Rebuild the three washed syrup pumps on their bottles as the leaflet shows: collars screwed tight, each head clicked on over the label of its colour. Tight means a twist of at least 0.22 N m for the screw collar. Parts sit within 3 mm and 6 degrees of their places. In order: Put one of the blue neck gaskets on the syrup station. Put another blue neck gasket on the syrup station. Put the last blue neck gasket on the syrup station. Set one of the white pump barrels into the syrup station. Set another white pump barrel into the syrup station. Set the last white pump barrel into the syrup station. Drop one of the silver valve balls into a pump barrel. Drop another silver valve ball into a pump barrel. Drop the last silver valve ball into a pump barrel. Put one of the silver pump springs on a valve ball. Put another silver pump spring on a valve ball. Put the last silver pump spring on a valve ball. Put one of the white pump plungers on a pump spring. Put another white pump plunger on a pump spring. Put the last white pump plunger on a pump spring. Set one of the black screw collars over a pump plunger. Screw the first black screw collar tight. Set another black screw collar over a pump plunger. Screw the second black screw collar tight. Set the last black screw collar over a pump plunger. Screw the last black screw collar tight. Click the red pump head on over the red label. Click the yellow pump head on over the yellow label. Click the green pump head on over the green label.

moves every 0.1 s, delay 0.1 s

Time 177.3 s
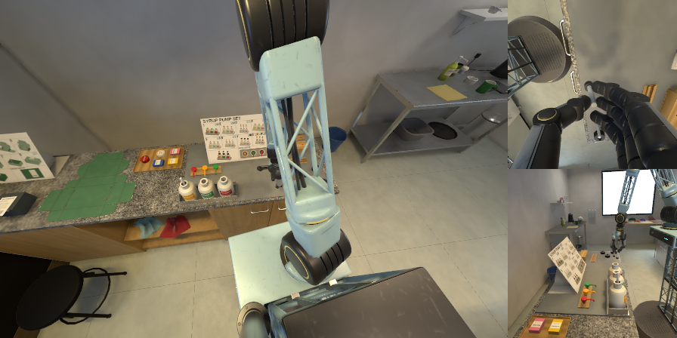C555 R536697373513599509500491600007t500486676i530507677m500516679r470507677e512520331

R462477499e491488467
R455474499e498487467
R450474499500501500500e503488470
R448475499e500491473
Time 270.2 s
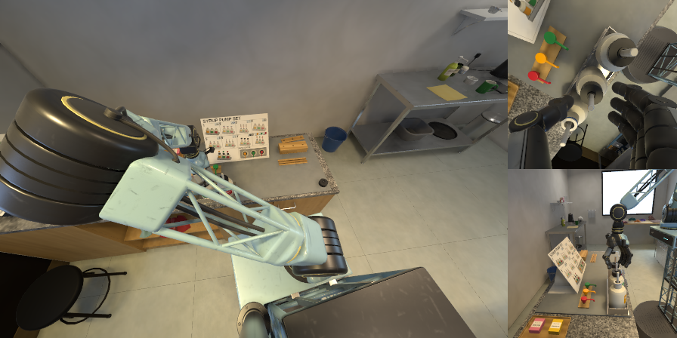C555 R438681369499600500562501422065t500455676i530542678m500543678r470542678e456540282

R545466506500490499500
R554477506500489499500
R558486506500489499500
R560493506499489499500
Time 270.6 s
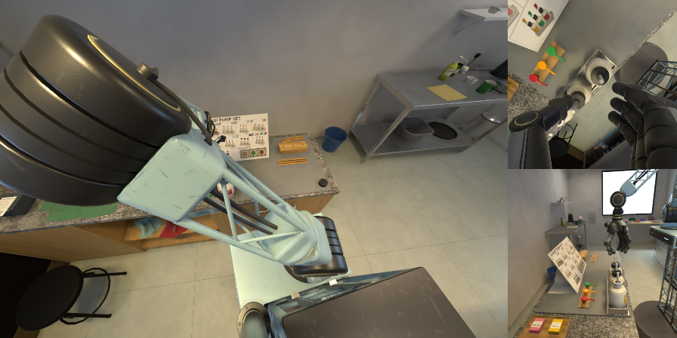C555 R457668371499600501573501432065t500455676i530542678m500543678r470542678e470527282

R561498507499490499500
R561502507500490499500
R561505507500490498500
R561507506500491498500e519493521
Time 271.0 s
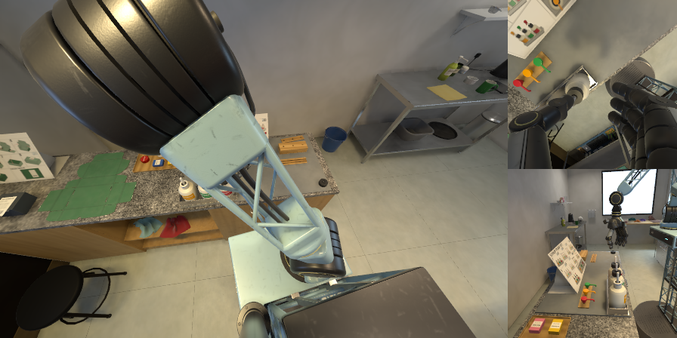C555 R483667374500600500583500444065t500455676i530542678m500543678r470542678e483518289

R560508507500491499500e519495523
R559509507500491499500e518497524
R556510506500492499500e512500525
R552511506500493499500e511501526
